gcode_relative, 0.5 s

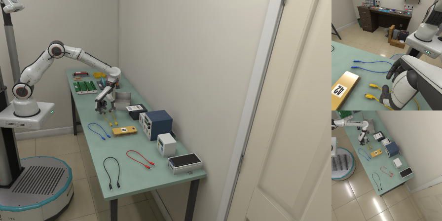R 619 32 73, 35 -30 -89, -89 -41 -21, 10, tips 24 44 155, 25 90 157, 9 62 105, -14 57 94, -31 56 84. Base. Camera 975 -1646 962, 3 90 -44, 100 1 9

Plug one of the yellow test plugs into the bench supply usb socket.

G91 G1 X1.4 Y-3.1 Z-13.7 A0.0 B0.0 C0.0 S9.8
